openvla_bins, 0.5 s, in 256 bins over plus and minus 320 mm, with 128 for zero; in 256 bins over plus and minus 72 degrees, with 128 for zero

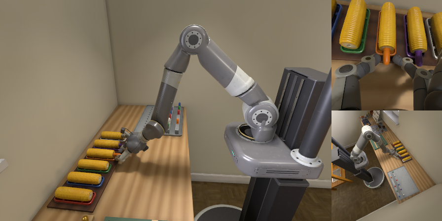R -238 225 955, -72 54 43, 12 -52 85, 26, tips 0 -26 176, 30 116 164, 0 24 178, -30 112 167. Base. Camera 660, 1 -90 -43

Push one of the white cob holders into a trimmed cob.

135 115 124 128 128 126 45 128 128 128 128 130 126 128 128 128 128 131 126 128 128 128
